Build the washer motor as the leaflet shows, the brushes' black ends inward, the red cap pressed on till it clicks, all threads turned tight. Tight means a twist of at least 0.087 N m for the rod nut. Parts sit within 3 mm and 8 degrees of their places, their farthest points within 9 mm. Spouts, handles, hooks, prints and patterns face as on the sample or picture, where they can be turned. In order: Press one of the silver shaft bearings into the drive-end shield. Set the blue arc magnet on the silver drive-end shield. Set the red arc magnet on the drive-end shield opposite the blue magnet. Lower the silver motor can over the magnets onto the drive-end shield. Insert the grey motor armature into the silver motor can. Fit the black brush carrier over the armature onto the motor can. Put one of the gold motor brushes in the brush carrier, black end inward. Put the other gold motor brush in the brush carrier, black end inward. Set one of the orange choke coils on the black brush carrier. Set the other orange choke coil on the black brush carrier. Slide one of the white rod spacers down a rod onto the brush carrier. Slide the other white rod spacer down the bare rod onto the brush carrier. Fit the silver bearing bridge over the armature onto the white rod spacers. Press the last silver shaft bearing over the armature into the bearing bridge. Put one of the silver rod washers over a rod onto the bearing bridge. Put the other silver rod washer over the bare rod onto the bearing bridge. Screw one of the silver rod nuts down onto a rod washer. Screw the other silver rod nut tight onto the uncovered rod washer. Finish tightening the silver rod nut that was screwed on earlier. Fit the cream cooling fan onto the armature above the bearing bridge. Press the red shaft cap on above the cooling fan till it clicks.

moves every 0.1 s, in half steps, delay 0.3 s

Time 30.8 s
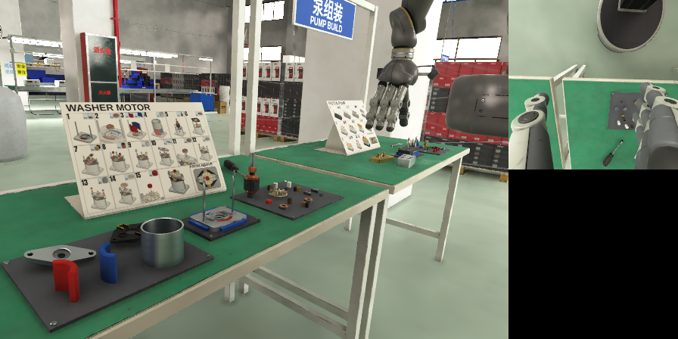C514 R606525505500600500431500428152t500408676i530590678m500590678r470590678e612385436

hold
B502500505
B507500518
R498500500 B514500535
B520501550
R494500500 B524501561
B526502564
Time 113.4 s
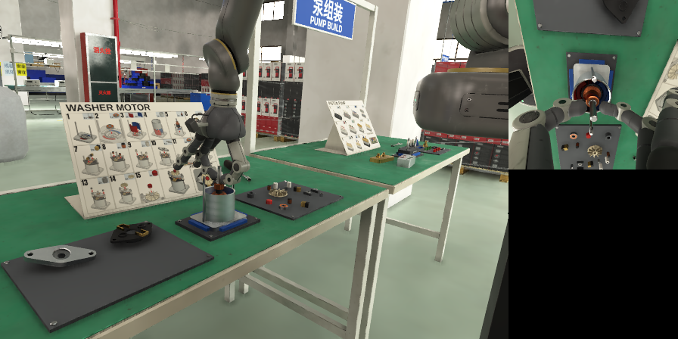C514 R483559445497600503427495568019t500477657i530623659m500520660r470622659e523407404

R500460500498500496500i500503497
R498452500498500496500
R500452500496500496500i500501499
R500458502i500503497
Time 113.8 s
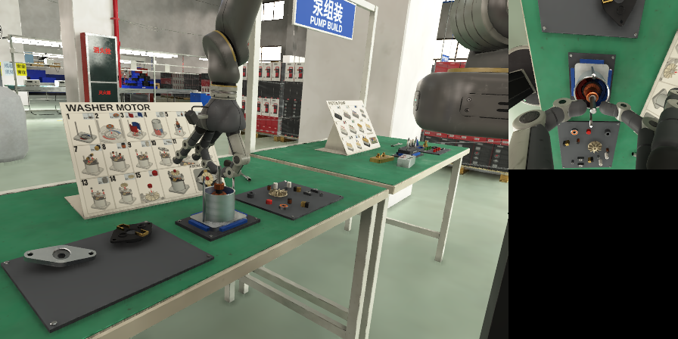C514 R483553445497600502426497568019t500477657i530625657m500520660r470625657e525404403

R500470502498500498500
R498484500
hold
R500500500
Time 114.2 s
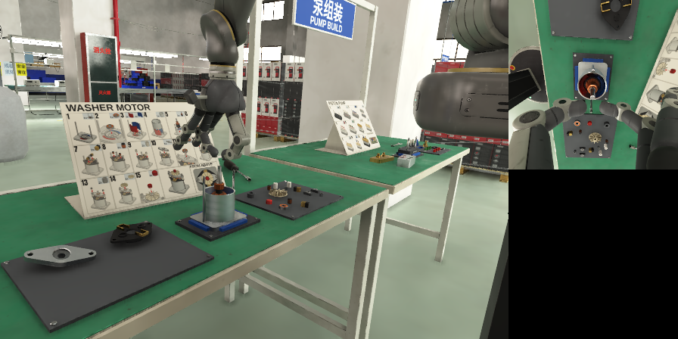C514 R483544445499600500426499568019t500477657i530622659m500520660r470625657e529400401

hold
hold
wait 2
R500502500
hold
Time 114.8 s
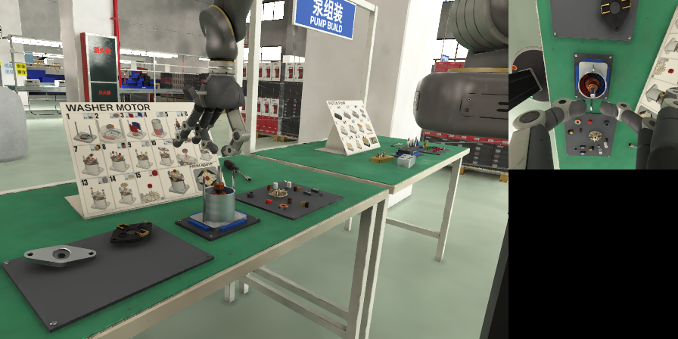C514 R483542445500600500426500568019t500477657i530622659m500520660r470625657e530399400

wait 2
Rt500497503i500502498m500503503r500498501
Rt500483515i500494505m500518514r500491508
Rt500460522i500483512m500543521r500479515
Rt500443517i500474516m500558516r500473517
Rt500444505i500480511m500552505
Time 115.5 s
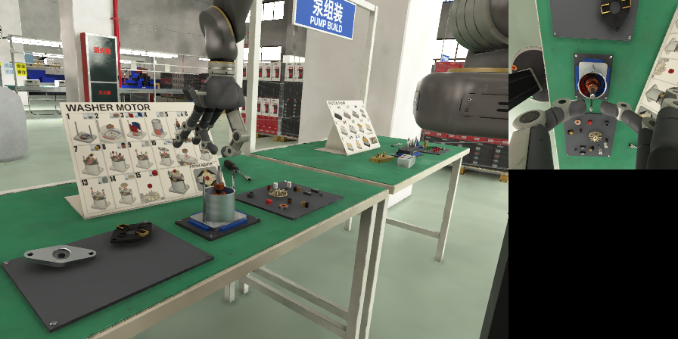C514 R483543445500600500426500568022t500476659i530622660m500522661r470623658e530399400

Rt500465499i500491504
Rt500480496i500500499m500514497r500500499
Ri500504497r500504497
Ri500506496r500505496
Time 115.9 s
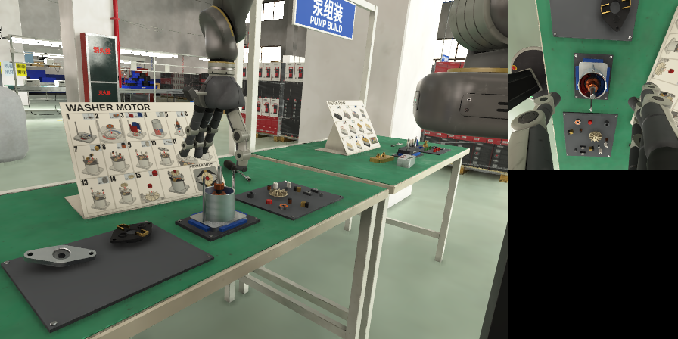C514 R483543445500600500426500568138t500420679i530592679m500582680r470592679e530399400

R496500498t500507499i500493497m500492499r500493497e495504490
R490500493t500511499i500490497m500489499r500490497
R479500483500498500500t500511499m500489499r500490497
R465500476500496500500t500509499i500496497m500489500r500496497
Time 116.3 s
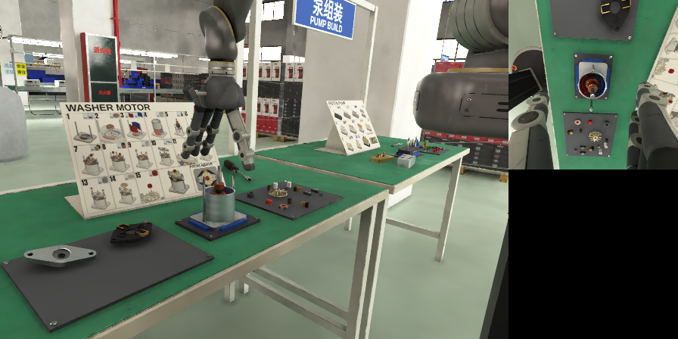C514 R483543445500600500426500568152t500408676i530589681m500589678r470589681e530399400

R448500467500494500500t500508500i500491499m500487500r500491499
R431500456502490500500t500507500i500489500m500487500r500489500
R423500448502490500500t500507500i500488500m500488500r500488500
R419500445500488502500t500507500i500489500m500494500r500489500
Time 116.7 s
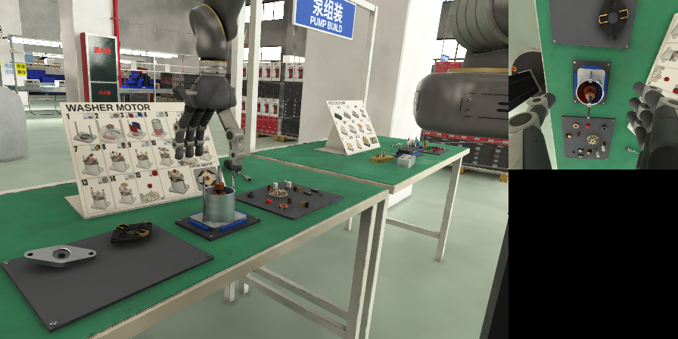C514 R476543441500600500425500566130t500421676i530577678m500575678r470577678e528401397

R419508445500488502500t500507500i500495500m500496500r500495500
R421520448500488502500t500507500i500496500r500496500
R427536452500488502500t500501500i500499500r500499500
R435554458500488502500t500502500i500495500m500496500r500495500
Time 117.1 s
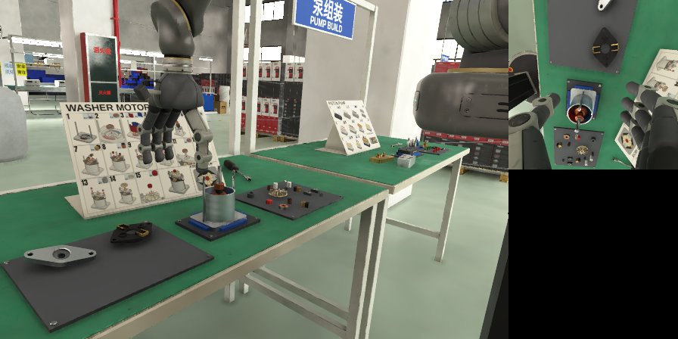C514 R459543430500600501420499560110t500429676i530563678m500562678r470563678e523406391

R450568467500490502500t500502499i500499500m500499500r500499500
R467576478500490502500t500505500i500498500m500498500r500498500
R481572489500492502500t500513500i500495500m500495500r500495500
R492558496500494504500t500503500i500501500m500501500r500501500
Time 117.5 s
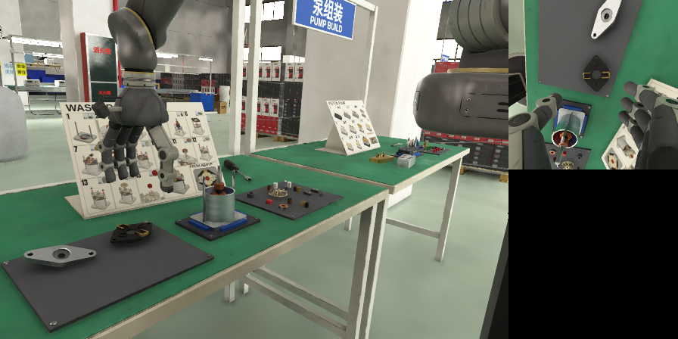C514 R444552420500600501415499552104t500432676i530560678m500559678r470560678e514418387

R498542500
R500528502500498502500r500503500
R500514500m500502500
hold
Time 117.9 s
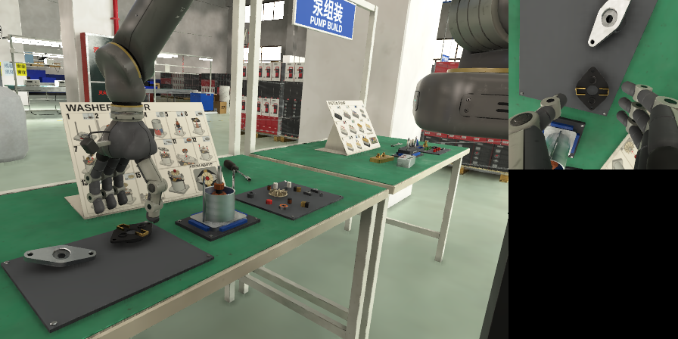C514 R440567417499600501412498547094t500440676i530558678m500558678r470558678e508430388

hold
hold
hold
R500506500
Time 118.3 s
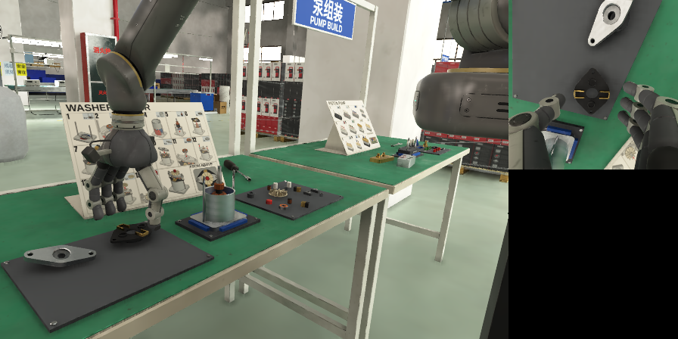C514 R440569417498600501412498547099t500437676i530560678m500560678r470560678e507432388

R500512500e496510496
R500518502500498500500e494514498
R500520502e494514502
R500522500e494516500
R500522500
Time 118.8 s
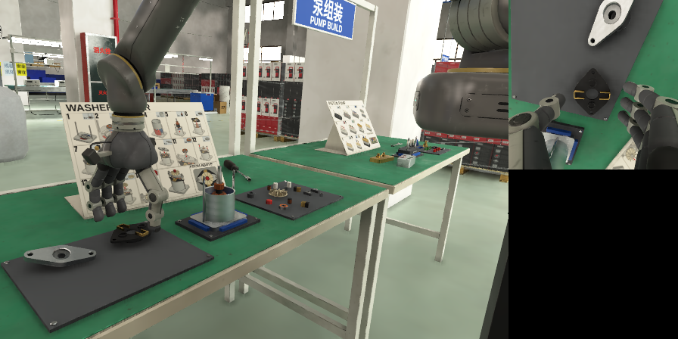C514 R440571417498600501412498547099t500437676i530560678m500560678r470560678e507433388

R500518500
R500512500
R500510500
R500506500
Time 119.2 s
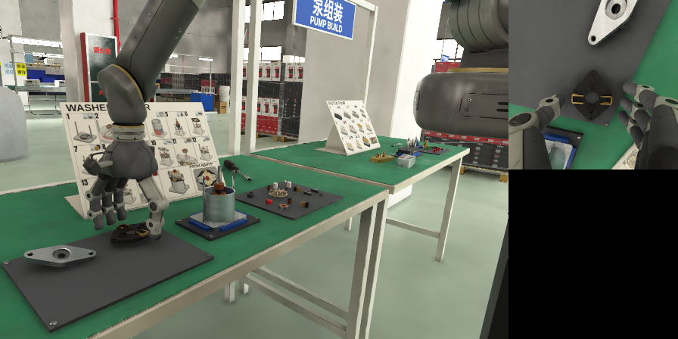C514 R440576417499600501411498546099t500437676i530560678m500560678r470560678e505437388

hold
Rt500505500i500496500m500495500r500496500
R502500502t500506500i500495500r500495500
R500502500m500494500
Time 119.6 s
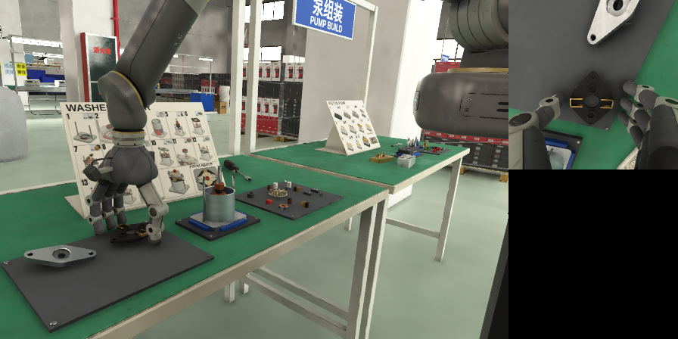C514 R440578417498600501411498546099t500437676i530560678m500560678r470560678e505438389

R500502500i500495500m500495500r500495500
Ri500495500m500495500r500495500
Ri500495500m500495500r500495500
Rt500502500i500495500m500495500r500495500
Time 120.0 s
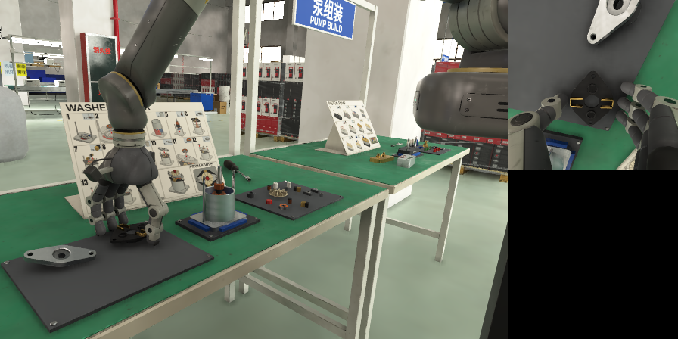C514 R440578417498600501411498546089t500442676i530556678m500555678r470556678e505438389

Rt500504500i500495500m500495500r500495500
Rt500505500i500495500m500495500r500495500
Rt500505500i500495500m500495500r500495500
Rt500505500i500495500m500495500r500495500
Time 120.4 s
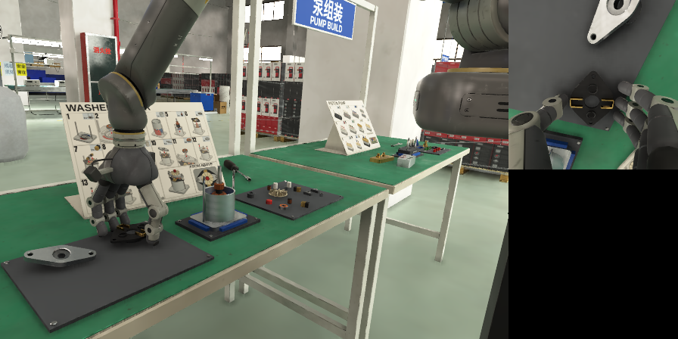C514 R440578417498600501411498546083t500443676i530551678m500549678r470550678e505438389

Rt500505500i500495500m500495500r500495500
Rt500499500i500495500m500501500r500495500
Rt500499500i500495500m500501500r500495500
Ri500495500r500495500
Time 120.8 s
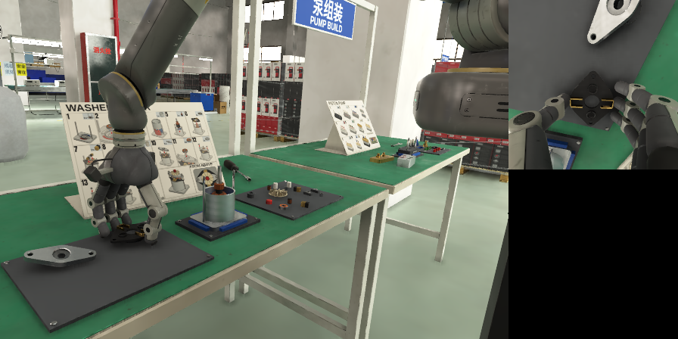C514 R440578417498600501411498546074t500448676i530545678m500545678r470545678e505438389

Ri500495500r500495500
Ri500495500r500495500
Ri500495500r500495500
Ri500495500r500495500
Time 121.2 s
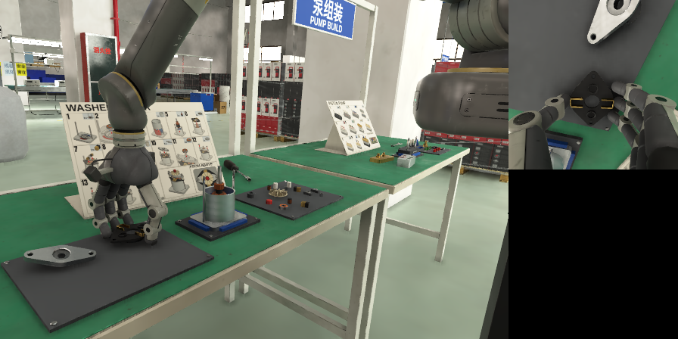C514 R440578417498600501411498546076t500447676i530540678m500546678r470539678e505438389

Ri500495500r500495500
Ri500499500r500495500
Rt500505500i500498500m500498500r500498500
Rt500515498i500494498m500493499r500495498
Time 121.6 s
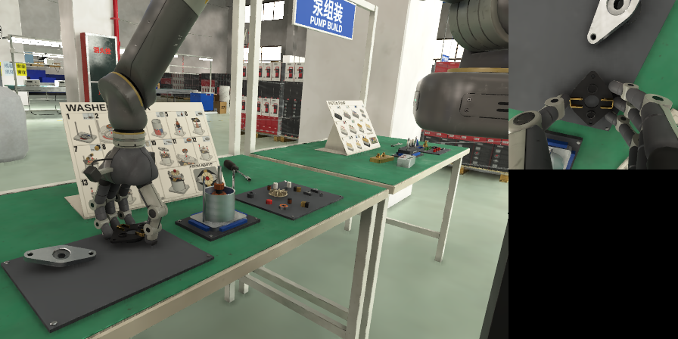C514 R440578417498600501411498546076t500447676i530535678m500546678r470534678e505438389

Rt500525496i500489497m500488498r500490497
Rt500526495i500487496m500488498r500488496
Rt500526495i500485496m500486498r500486496
hold
Rr500486497
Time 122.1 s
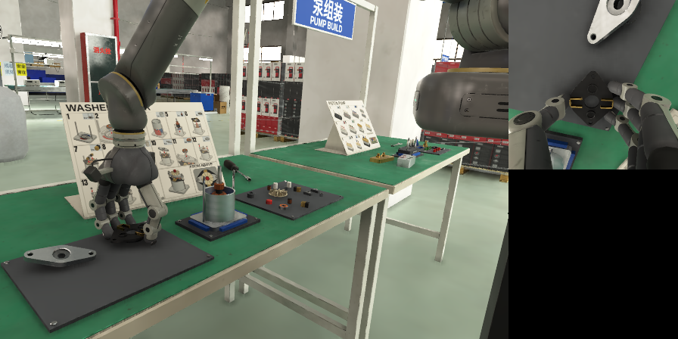C514 R440578417498600501411498546072t500449676i530533678m500544678r470532678e505438389

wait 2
R500492500
R500480500
R500462500500502500500
R502446502498504500500
R504424504498506500500
R508408508500508500500
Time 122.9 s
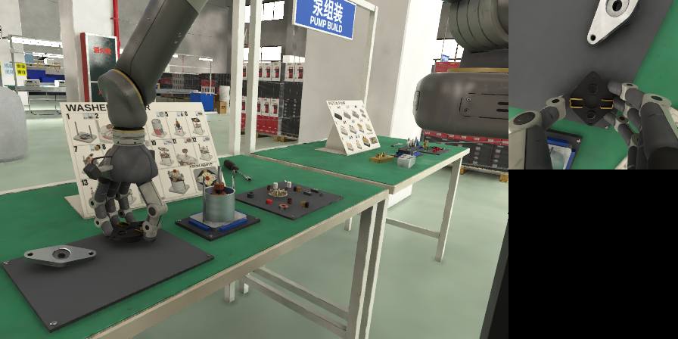C514 R440576417498600501411498546071t500450675i530533678m500544678r470532678e505437389

R517400509500508498500
R525400515500508498500
R538406526500510498500
R550414533500512498500
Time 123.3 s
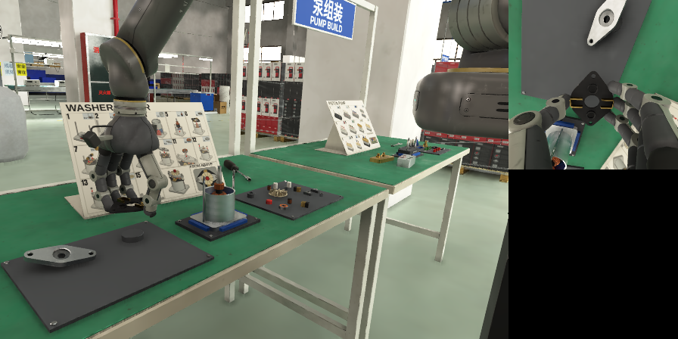C514 R441560418498600501413497550071t500450675i530533678m500544678r470532678e510425388

R565434542500512498500e546440503
R577454552500510498500e545448509
R583478557500510498500
R588496561500510498500
